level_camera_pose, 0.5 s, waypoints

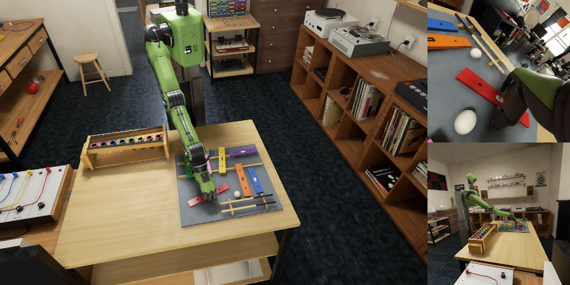R -58 975 700, -9 99 -5, 48 0 -88, 25, tips 16 19 106, 16 75 108, 6 43 75, -10 40 66. Base. Camera 981, -2 68 74, 100 3 0
R486744425491599495548500412025t500500500i500500500m500500500r500500500 B500500500

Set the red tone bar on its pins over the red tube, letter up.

R486744425491599495548500412020t501508500i501496500m499500500
